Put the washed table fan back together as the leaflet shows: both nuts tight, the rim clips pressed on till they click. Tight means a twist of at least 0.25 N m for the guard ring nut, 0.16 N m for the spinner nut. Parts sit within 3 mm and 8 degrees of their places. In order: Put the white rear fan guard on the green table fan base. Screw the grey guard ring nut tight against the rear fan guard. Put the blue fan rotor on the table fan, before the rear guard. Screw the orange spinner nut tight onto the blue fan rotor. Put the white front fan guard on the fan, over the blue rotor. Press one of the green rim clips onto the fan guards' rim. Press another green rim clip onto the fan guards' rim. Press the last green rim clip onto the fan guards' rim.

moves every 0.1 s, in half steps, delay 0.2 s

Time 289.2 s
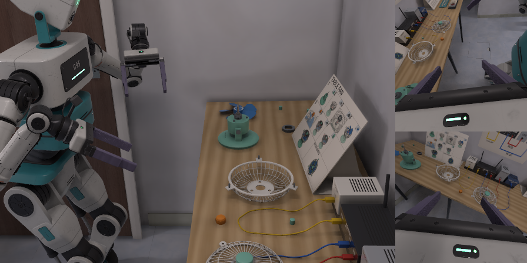C527 R449666540582555515523491403128e341682523 L447664654513566426402499483128e419680745

hold
R500494500 L500494500
R500480500e502482499 L500480500e502480499
R500464500e500464500 L500464500e500464500
R500454500e500454497 L500454500e503454500
R500452500e504454495 L500452500e506454501
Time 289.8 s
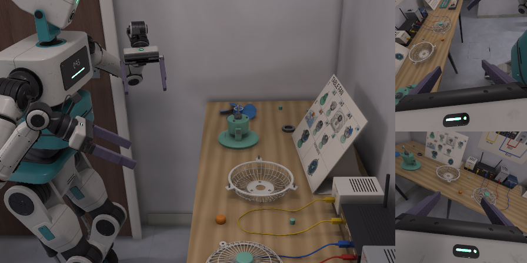C527 R449661540582555515523491403128e342678522 L447660654513566426402499483128e420675745

R500456500e502458499 L500456500e503456500
R500468500e495464506 L500468500e493466500
R500484500e493480510 L500484500e487480500
hold
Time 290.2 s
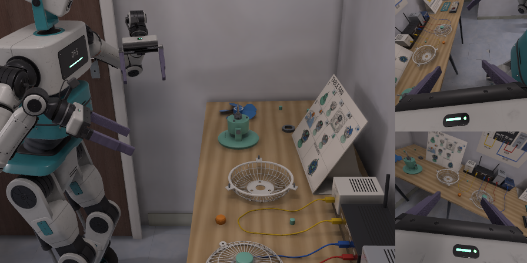C527 R449652540582555515523492403128e342669522 L447650654512566426402499483128e420666745

hold
hold
hold
hold
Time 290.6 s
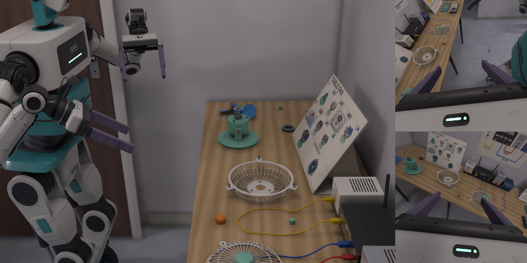C527 R449651540582555515523491403128e341668523 L447650654513566426402499483128e419665745

B505500494
B517500483
B531499469
R505504496 B543498457
B551498447
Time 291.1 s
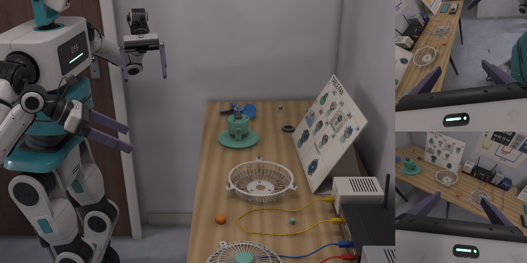C527 R449651536583555512520491402128e342668522 L451650650510566426401500486128e431665741

R499500498 L500500497 B557497441
R499500498 B560497438
B560496438
B555497443
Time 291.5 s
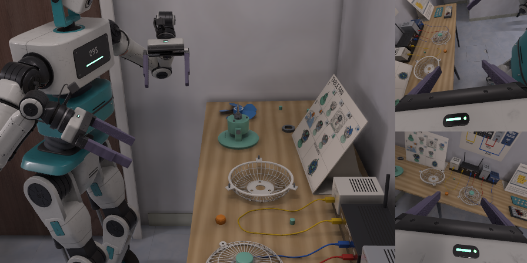C527 R453651515583555498503491400128e345668520 L474650628498566425400499503128e471665719

B548498451
B538498461
R500498503 B526499473
B512500487
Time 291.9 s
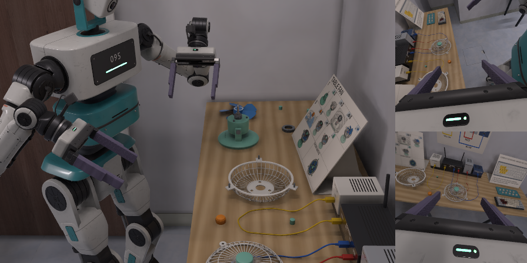C527 R453651494582555484487492401128e347668517 L493650601485566427402499519128e503665694

R501498504 L496498505
hold
hold
hold
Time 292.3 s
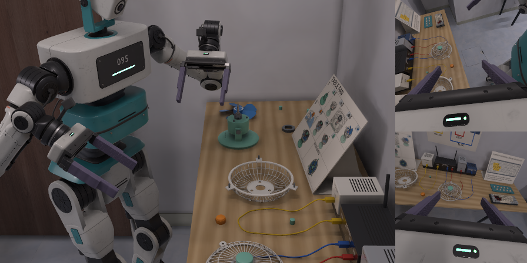C527 R453651490581555481483492402128e348668517 L496650596482566427403499523128e506665691

L502500499
hold
hold
L517514503500494503494
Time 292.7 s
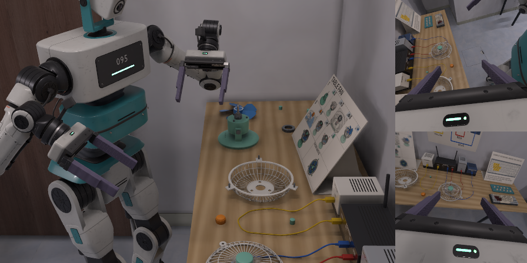C527 R453651490581555481483491402128e348668517 L496650596482566427403499523128e506665691

L538532507499488506482
L556550511502482509500
L571562515501476512470
L579568516501472512500
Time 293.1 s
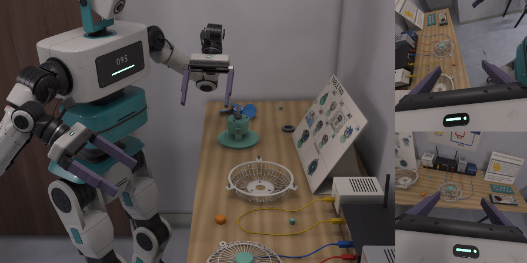C527 R453651490581555481483491402128e348668517 L503656597486566426401495515114e500669695

L581572515501470512488
L581572515501472512500
L582572517501472512488e464522499
L583570518502470513500
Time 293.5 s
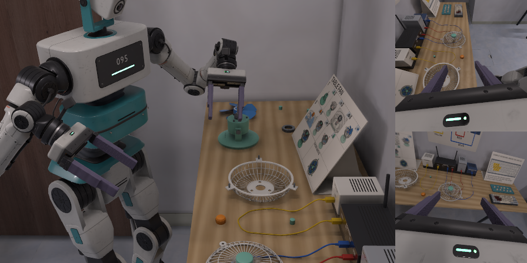C527 R453651490581555481483492402128e348668517 L521672601495565424401485494086e489675699

L582570517502470513488
L582572517503472510500
L582572517503472510487
L582572517501470512500
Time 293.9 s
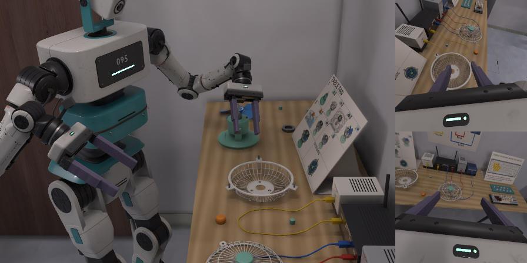C527 R453651490581555481483492402128e348668517 L539688605504565425407476473062e484678698

L582570517501470512490
L577566517501472512500e504512472
L571560515502476509495
L554546510500480507500
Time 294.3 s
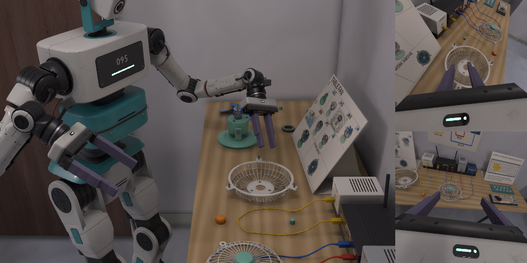C527 R453651490581555481483491402128e348668517 L556703609514567427417467454039e485680694

L536530505501486504500
L518514504
L506502501
hold
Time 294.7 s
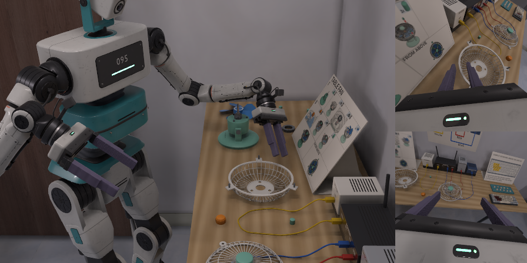C527 R453651490581555481483491402128e348668517 L565711611518568429424464446034e486681691

hold
L503514488
L505528476
L504532475
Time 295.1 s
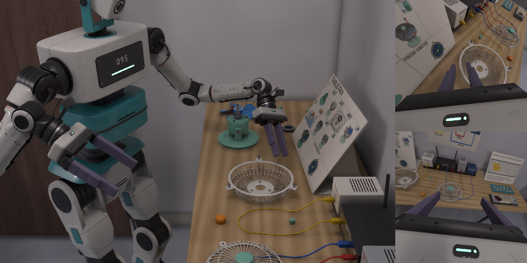C527 R453651490581555481483491402128e348668517 L565712610519568429424464446034e486681690

L505530479
L505526479
L505524479
L504524482
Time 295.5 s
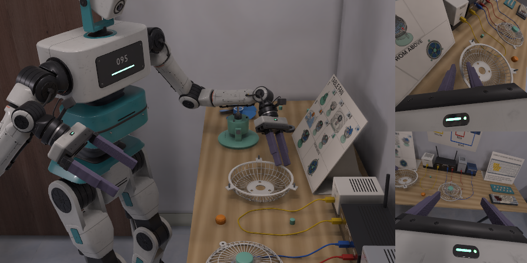C527 R453651490581555481483491402128e348668517 L566719605518568429424464446034e487683686

L504522485
L503512490
L500504497
hold
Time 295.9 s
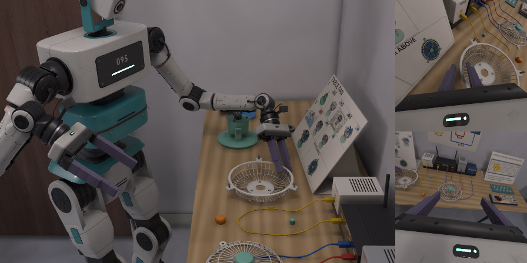C527 R453651490581555481483491402128e348668517 L567723602519568429424464446034e488683683

L498500501500498500466
hold
L500500500
hold
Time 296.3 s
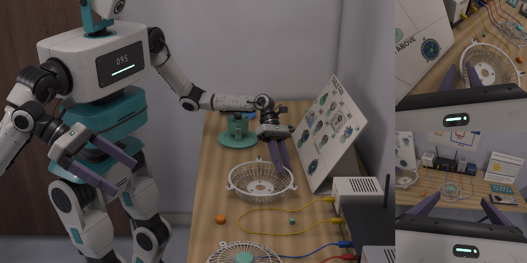C527 R453651490581555481483491402128e348668517 L567723602519568429424464446028e487683683

hold
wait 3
L501476502
L499450506e506494505
L495434521498496501500e500494517
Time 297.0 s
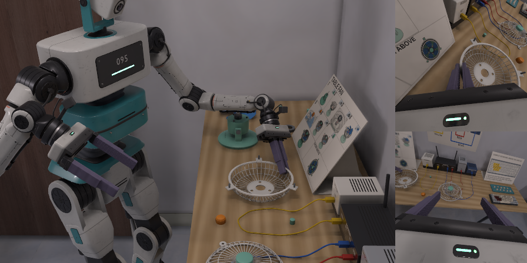C527 R453651490581555481483491402128e348668517 L567723602519568429424464446008e487683684

L491430539498492501500e492492533
L488428558498490501500e487488547
L486428568498490501500e484486549
L485428571500488500500e483486547
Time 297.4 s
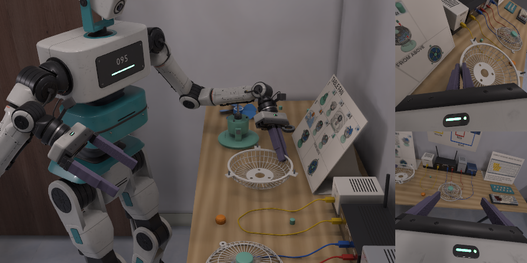C527 R453651490581555481483492402128e348668517 L566708608522568430426464442008e486681690

L486428572501488502500e483484545
L485428574500488503500
L487428577498488501500
L487434580500486500500
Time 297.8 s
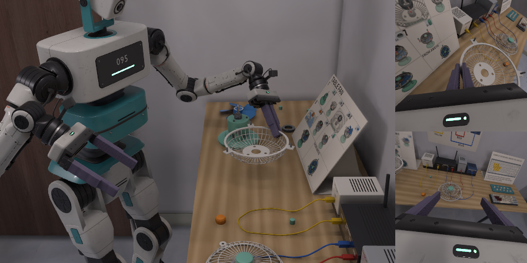C527 R453651490581555481483492402128e348668517 L563692624529568432432464436008e481678700

L485442584500486500500
L481450589500486500500
L482458593498486501500e470496520
L481468599498486501500e468500514
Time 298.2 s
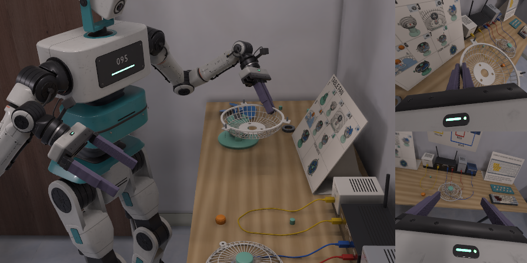C527 R453651490581555481483492402128e348668517 L559678642536568436439465429008e475675708

L481478601501486502500e465502513
L479490603501486502500
L480500604498486501500
L480512604498486501500
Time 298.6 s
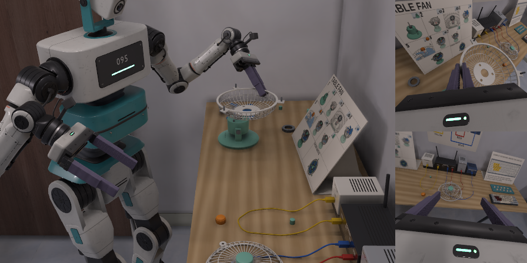C527 R453651490581555481483492402128e348668517 L554672664542568440447465423008e468675711

L481518601501486502500e444490522
L481522599501486502500e445486523
L482522593500488500500
L486518572500490500500
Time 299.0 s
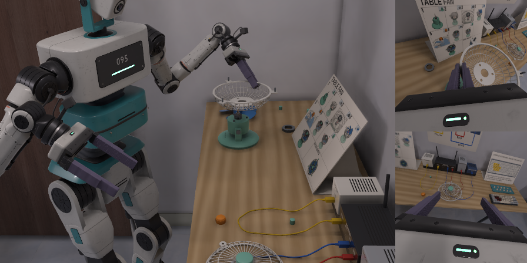C527 R453651490581555481483491402128e348668517 L549674686548568445456464418008e457674714

L490514550500492500500
L493508525
hold
L500500500
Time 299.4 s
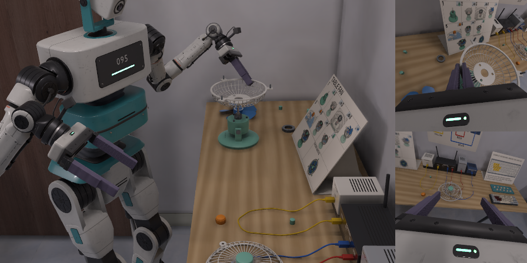C527 R453651490581555481483492402128e348668517 L546678700552567448461464415008e452674714

hold
L500502500
L500514500498500501500
L500526497
L500532497
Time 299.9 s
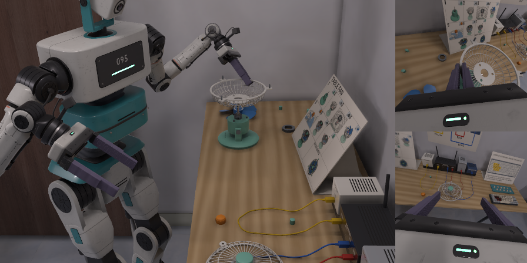C527 R453651490581555481483491402128e348668517 L546678700552568448461464415008e452674714

L499534498
L498532497498500501500
L499528498
L500516500
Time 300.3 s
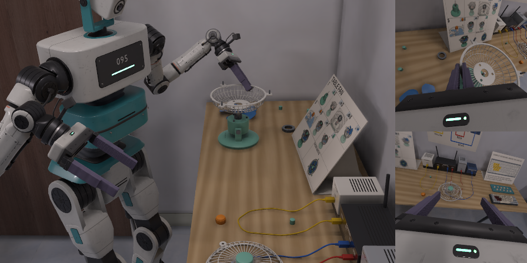C527 R453651490581555481483491402128e348668517 L546685700552568447461464415008e449676711

hold
L499500498
hold
hold
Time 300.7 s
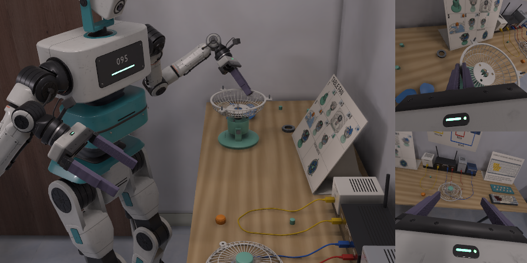C527 R453651490581555481483491402128e348668517 L546688700552568447461463415008e449677711

hold
L500506503
L500514503
L500516503
L501516502
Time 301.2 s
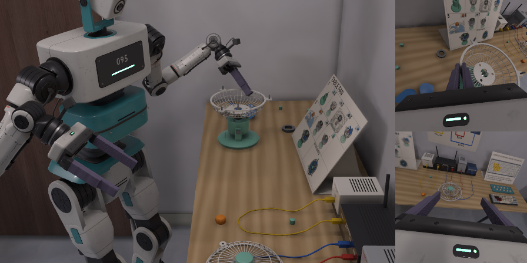C527 R453651490581555481483491402128e348668517 L546689700551568447461463415008e448677710

L500520500
L500526500
L500528500501500502500
L500524500
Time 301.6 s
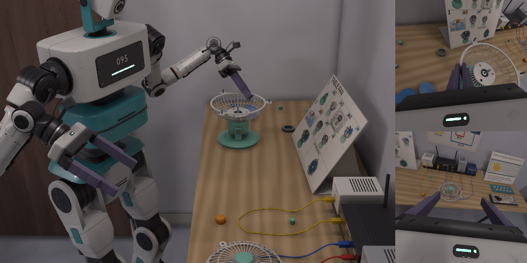C527 R453651490581555481483491402128e348668517 L546694700552567447461463415008e447678709

L500514500
hold
hold
L499500498500500500520
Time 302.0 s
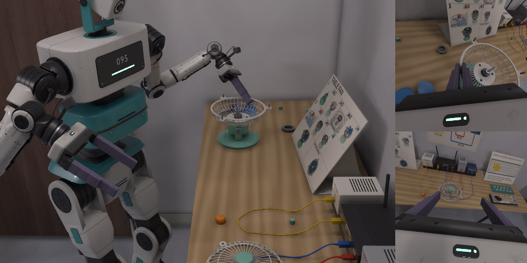C527 R453651490581555481483491402128e348668517 L546698700551568448462464415008e447679708

hold
hold
hold
hold
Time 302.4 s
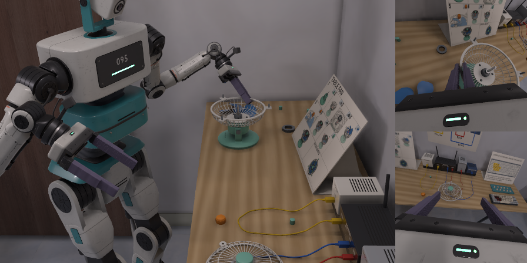C527 R453651490581555481483491402128e348668517 L546698700551568448462464415028e446679708

hold
L490480513
L488460521500500500507e504490512
L521460512501498502500
L562472496499496506515
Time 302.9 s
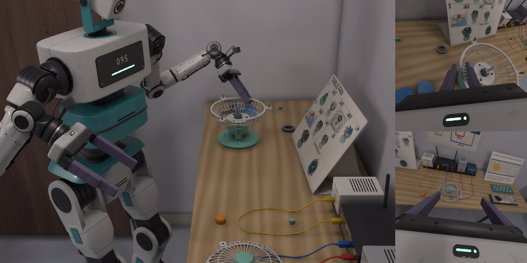C527 R453651490581555481483491402128e348668517 L545695702551568448462464415028e447678710

L589488486500490513500
L597500480499482523508
L593512481500466537500
L584524485501452552506e605452514
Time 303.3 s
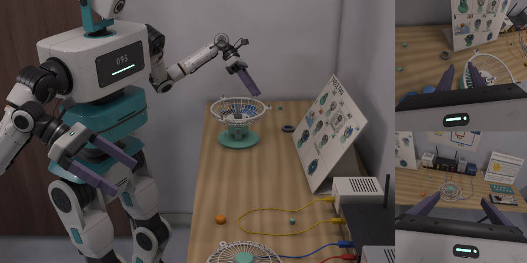C527 R453651490581555481483491402128e348668517 L559690701549572450469460413051e463672715

L566532488504442556500e602448507
L552538494509436556505e593446498
L542542496512434550500e586448489
L536546498514432546505e584452475
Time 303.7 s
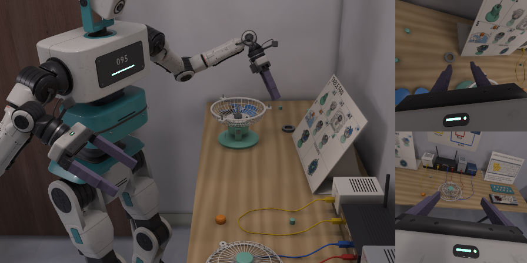C527 R453651490581555481483491402128e348668517 L576696697533588466518459411062e485660717

L530548500517436540500e577464463
L526548501519440533500e571478448
L520542500519446526503
L517534500517458520500
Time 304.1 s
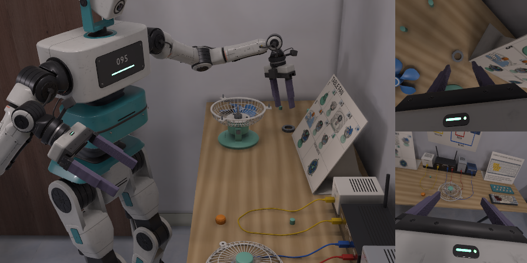C527 R453651490581555481483491402128e348668517 L583706698511599488569483429067e503652709

L512524499511472512500
L506510498505488504500
hold
hold
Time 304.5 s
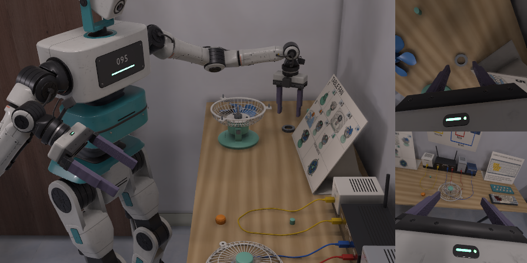C527 R453651490581555481483491402128e348668517 L586712698500600499587500451070e511650700

hold
L500518500500504500500
L501536502500506500500
L501542502500506500500
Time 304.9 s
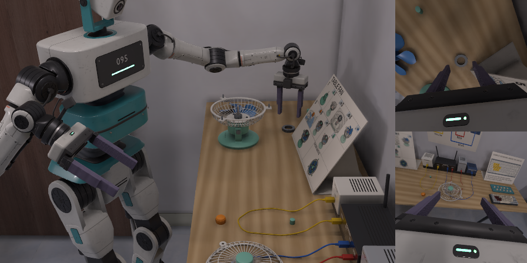C527 R453651490581555481483491402128e348668517 L586713698500600500587500450070e511651700

L501536502
L500534500
L502532499
L500530500
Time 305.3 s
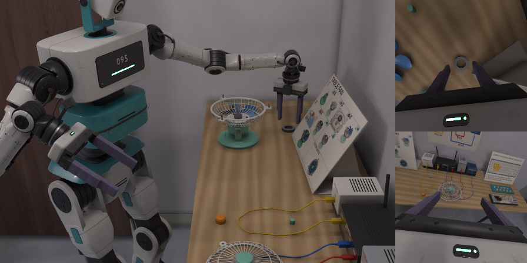C527 R453651490581555481483491402128e348668517 L586722698500600500585500447070e511653698

L500526500
L500518500
hold
hold
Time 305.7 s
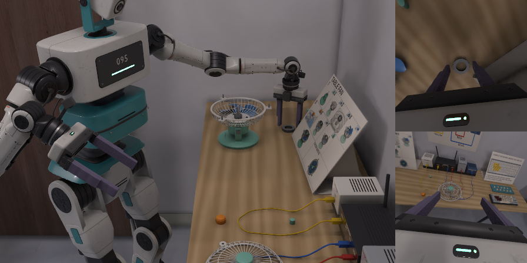C527 R453651490581555481483491402128e348668517 L586728698500600500585500447070e512654696

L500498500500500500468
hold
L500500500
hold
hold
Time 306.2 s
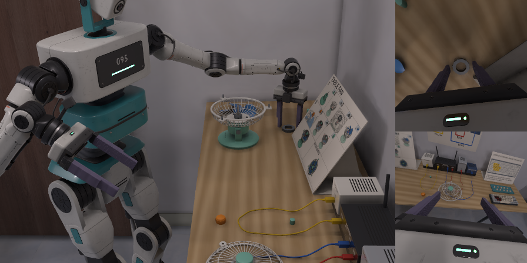C527 R453651490581555481483491402128e348668517 L586728698500600500585500447060e512654696

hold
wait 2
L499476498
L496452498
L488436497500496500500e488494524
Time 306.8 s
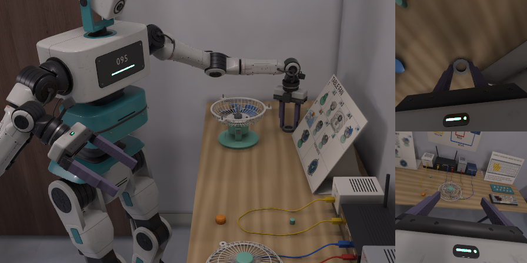C527 R453651490581555481483491402128e348668517 L586728698500600500585500447050e511654697

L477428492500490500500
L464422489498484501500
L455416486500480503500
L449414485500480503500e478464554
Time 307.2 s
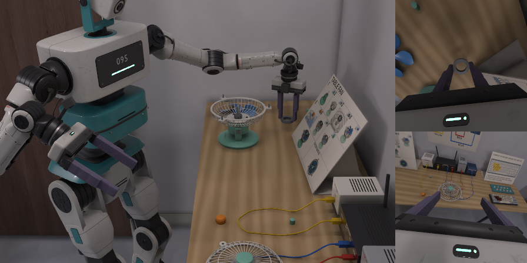C527 R453651490581555481483491402128e348668517 L583713696501600500588499452045e507652705

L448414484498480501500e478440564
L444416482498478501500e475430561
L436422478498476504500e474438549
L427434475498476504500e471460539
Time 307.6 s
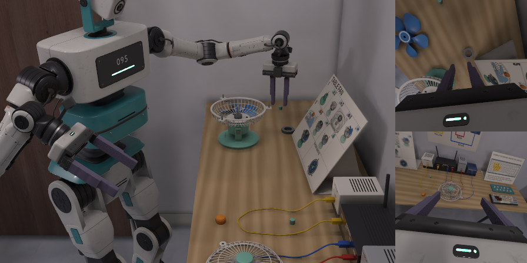C527 R453651490581555481483492402128e348668517 L572694693501600501594499466038e501642718

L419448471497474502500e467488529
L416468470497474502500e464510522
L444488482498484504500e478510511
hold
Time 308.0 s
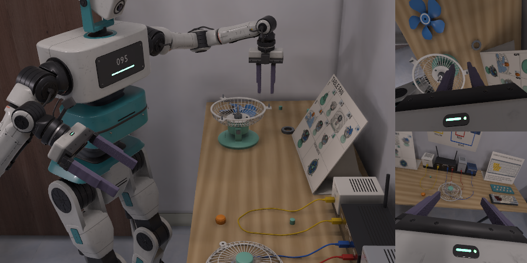C527 R453651490581555481483492402128e348668517 L556680687501600500599499484038e493639724

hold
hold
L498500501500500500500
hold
